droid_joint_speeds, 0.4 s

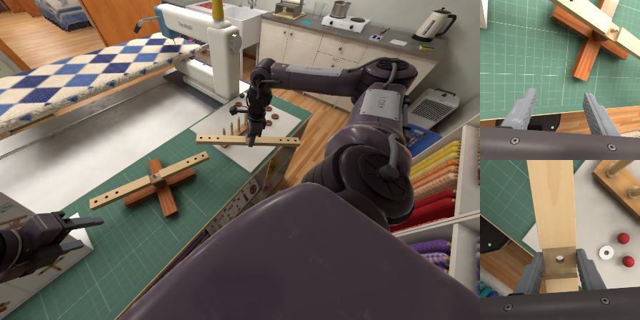R joints 102 81 -110 101 -76 5 60, 425 -420 136, 5 11 -99, 77 -64 -3, 40. L joints 127 64 -123 130 -57 9 -17, 427 160 236, 21 -34 -92, 8 -93 36, 59. Torso joints 777. Base. Head -44 54. Camera 107 -52 658, 42 -41 -81, -69 -72 0

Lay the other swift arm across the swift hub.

[-0.14, -0.13, 0.21, 0.16, 0.10, 0.52, 1.08, 0.73, -0.25, 0.34, -0.02, 0.01, 0.52, 0.12, -0.51, 0.46, 0.000, 0.000, 0.000, 0.000, 0.00, 0.00]
